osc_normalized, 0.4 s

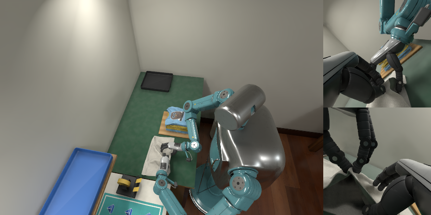R 436 -46 33, 55 15 -82, 81 -32 49, 44, tips 15 17 125, 21 76 125, 4 76 125. L 426 22 75, 0 -54 -84, 0 84 -54, 0, tips 16 -43 122, 21 -57 125, 4 -56 123. Base. Camera 356 466 1195, 10 -61 -78, -99 -9 -5

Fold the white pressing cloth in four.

[0.020, -0.048, -0.003, -0.099, 0.018, 0.018, 0.09, 0.000, 0.000, 0.000, 0.000, 0.000, 0.000, 0.000, 0.000, 0.000, 0.000, 0.000, 0.000, 0.000, 0.000, 0.000, 1.00, 0.000, 0.000, 0.000, 0.000, 0.000, 0.000, 0.000, 0.006, -0.003, 0.000, 0.000, 0.000]
